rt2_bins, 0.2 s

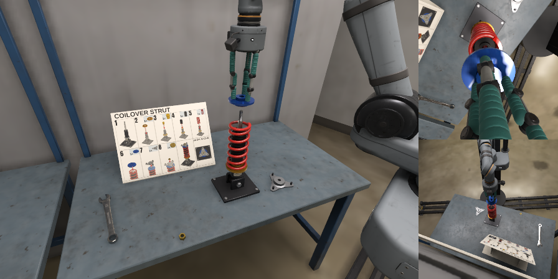R 591 3 406, 1 1 -100, -58 -81 -1, 39. Base. Camera 156 535 646, 64 -57 -52, -67 -74 0

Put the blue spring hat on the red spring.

0 128 124 128 128 128 128 189 128 128 128
